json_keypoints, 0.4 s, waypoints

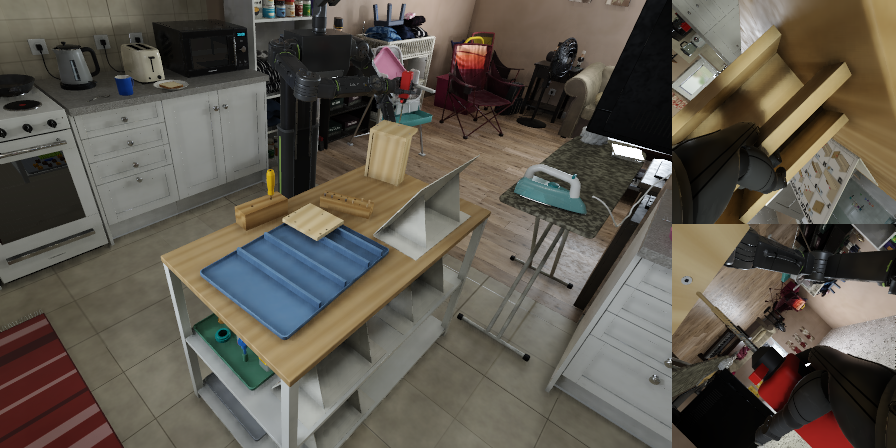R 461 227 1193, 67 75 -3, -74 66 -9, 30, tips 12 -1 106, 22 45 100, 4 38 100, -12 40 99, -24 48 90. L 499 205 913, 100 7 -6, -6 99 12, 0, tips 4 -42 98, 19 -35 54, 4 -33 54, -11 -31 52, -21 -79 90. Base. Camera 1633 -1053 1646, -64 51 -57, 58 81 7
{"right": {"points": [381.4, 138.0, 1197.1, 480.0, 210.8, 1195.4, 442.6, 243.9, 1190.7], "thumb": [12.4, -1.1, 105.8], "index": [22.0, 45.3, 99.9], "middle": [3.8, 38.0, 99.7], "ring": [-12.1, 39.7, 98.7], "little": [-24.1, 48.5, 89.7]}, "left": {"points": [379.7, 197.2, 920.5, 498.6, 215.2, 914.2, 499.8, 195.4, 911.7], "thumb": [4.4, -41.9, 98.1], "index": [18.9, -34.9, 54.0], "middle": [4.1, -33.3, 54.1], "ring": [-10.7, -30.6, 51.8], "little": [-21.3, -78.8, 90.0]}, "base": [0.0, 0.0, 0.000]}

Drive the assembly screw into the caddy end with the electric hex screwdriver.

{"right": {"points": [477.4, 101.4, 1208.3, 581.3, 163.9, 1205.4, 559.3, 190.6, 1202.0], "thumb": [9.7, 22.8, 107.8], "index": [16.3, 31.6, 92.8], "middle": [4.6, 31.4, 94.8], "ring": [-8.5, 31.6, 93.2], "little": [-20.3, 41.5, 86.5]}, "left": {"points": [379.5, 196.3, 919.0, 498.3, 215.1, 913.0, 499.6, 195.2, 910.4], "thumb": [5.0, -46.8, 96.4], "index": [19.0, -35.0, 48.8], "middle": [4.1, -33.4, 52.5], "ring": [-10.9, -33.5, 45.1], "little": [-20.3, -78.9, 89.9]}, "base": [0.0, 0.1, 0.000]}
